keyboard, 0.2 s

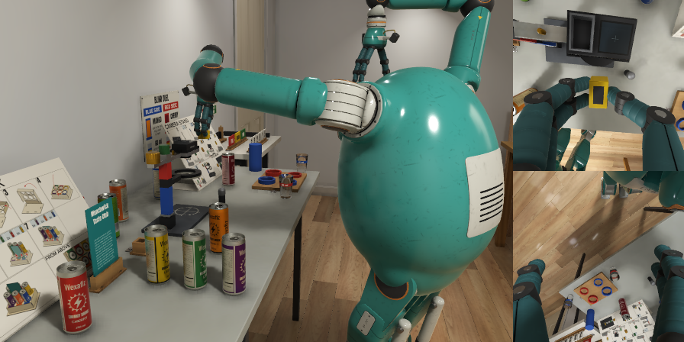R 368 61 1415, 0 100 0, -77 0 -64, 126, tips 0 -75 146, 12 74 147, -12 74 147. L -171 231 1400, -14 99 2, 21 1 98, 15, tips 0 16 144, 12 -16 146, -12 -15 146. Base. Camera 523, 0 25 97, 100 0 0

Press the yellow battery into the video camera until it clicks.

L> a23 r24 s14 e2 x15
